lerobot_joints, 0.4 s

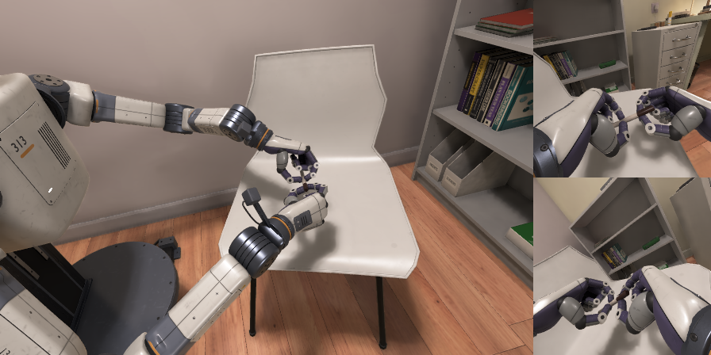R joints 25 27 -29 97 54 -21 57, 647 -69 590, 29 93 -24, 95 -26 16, 0, tips 16 37 107, 19 52 108, 6 45 63, -10 43 56, -22 42 51. L joints 57 22 -61 93 31 -54 69, 651 -42 579, 15 -52 -84, -98 5 -21, 0, tips 19 -36 106, 19 -54 109, 7 -45 63, -10 -43 56, -22 -42 51. Torso joints 309. Camera 499 -555 1029, 9 78 -62, 97 -21 -12
{"right_j1.pos": 24.7, "right_j2.pos": 27.1, "right_j3.pos": -28.7, "right_j4.pos": 96.6, "right_j5.pos": 53.6, "right_j6.pos": -21.4, "right_j7.pos": 57.2, "right_grip.pos": 0, "right_thumb_x.pos": 15.9, "right_thumb_y.pos": 36.7, "right_thumb_z.pos": 106.7, "right_index_x.pos": 19.4, "right_index_y.pos": 52.2, "right_index_z.pos": 107.8, "right_middle_x.pos": 6.3, "right_middle_y.pos": 44.5, "right_middle_z.pos": 62.6, "right_ring_x.pos": -9.8, "right_ring_y.pos": 42.7, "right_ring_z.pos": 55.9, "right_little_x.pos": -22.1, "right_little_y.pos": 41.8, "right_little_z.pos": 50.5, "left_j1.pos": 56.7, "left_j2.pos": 21.9, "left_j3.pos": -60.7, "left_j4.pos": 92.9, "left_j5.pos": 31.3, "left_j6.pos": -54.2, "left_j7.pos": 69.0, "left_grip.pos": 0, "left_thumb_x.pos": 18.6, "left_thumb_y.pos": -35.7, "left_thumb_z.pos": 105.7, "left_index_x.pos": 18.8, "left_index_y.pos": -53.6, "left_index_z.pos": 109.0, "left_middle_x.pos": 6.7, "left_middle_y.pos": -45.0, "left_middle_z.pos": 62.7, "left_ring_x.pos": -9.8, "left_ring_y.pos": -43.0, "left_ring_z.pos": 55.8, "left_little_x.pos": -21.8, "left_little_y.pos": -41.9, "left_little_z.pos": 51.0, "t1.pos": 309.3}

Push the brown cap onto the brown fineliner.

{"right_j1.pos": 24.6, "right_j2.pos": 27.5, "right_j3.pos": -28.7, "right_j4.pos": 96.7, "right_j5.pos": 53.9, "right_j6.pos": -21.3, "right_j7.pos": 57.2, "right_grip.pos": 0, "right_thumb_x.pos": 15.8, "right_thumb_y.pos": 32.8, "right_thumb_z.pos": 106.1, "right_index_x.pos": 19.6, "right_index_y.pos": 55.1, "right_index_z.pos": 107.6, "right_middle_x.pos": 6.3, "right_middle_y.pos": 44.6, "right_middle_z.pos": 62.6, "right_ring_x.pos": -9.9, "right_ring_y.pos": 42.9, "right_ring_z.pos": 55.7, "right_little_x.pos": -21.8, "right_little_y.pos": 41.8, "right_little_z.pos": 50.4, "left_j1.pos": 56.8, "left_j2.pos": 22.0, "left_j3.pos": -60.6, "left_j4.pos": 92.7, "left_j5.pos": 31.4, "left_j6.pos": -54.2, "left_j7.pos": 68.9, "left_grip.pos": 0, "left_thumb_x.pos": 18.4, "left_thumb_y.pos": -52.0, "left_thumb_z.pos": 96.3, "left_index_x.pos": 22.7, "left_index_y.pos": -36.7, "left_index_z.pos": 96.7, "left_middle_x.pos": 6.7, "left_middle_y.pos": -44.8, "left_middle_z.pos": 63.1, "left_ring_x.pos": -9.9, "left_ring_y.pos": -43.3, "left_ring_z.pos": 55.6, "left_little_x.pos": -21.5, "left_little_y.pos": -41.9, "left_little_z.pos": 51.0, "t1.pos": 309.3}
